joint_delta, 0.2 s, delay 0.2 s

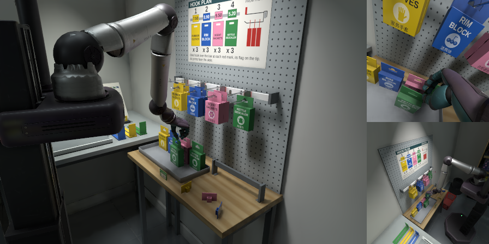R joints -35 72 15 98 35 -41 -8, 457 375 166, 7 22 -97, 98 14 10, 6, tips 15 36 124, 24 58 125, 6 57 125, -10 40 66, -22 39 59. Torso joints 913. Base. Camera 84 -668 606, 34 89 -31, 93 -35 0

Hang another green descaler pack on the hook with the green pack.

R500508499494496498502501t500500500i500500500m500500500r500500499l501500500 B500500500
